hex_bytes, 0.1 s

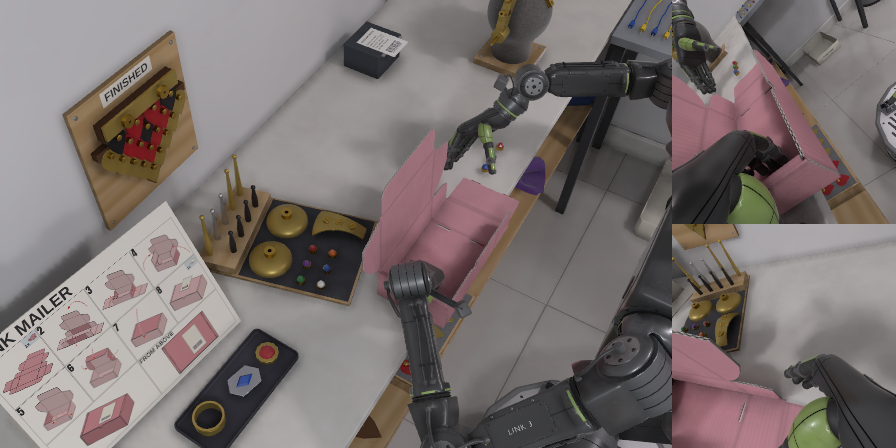R 290 1164 1114, -17 64 -75, -78 37 50, 96, tips 15 -12 123, 21 106 124, 4 106 125, -13 107 122, -28 104 102. L 171 1241 804, -11 99 0, -50 -6 -86, 68, tips 15 -5 124, 21 -87 126, 4 -89 125, -13 -89 122, -27 -89 109. Base. Camera 1262, 0 77 63, 100 0 0

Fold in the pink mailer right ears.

8347E689D82080D7F2000800800800800800800800800800800800800800800800800800800800800800424800800800800800800800800800800800800800800800800800800
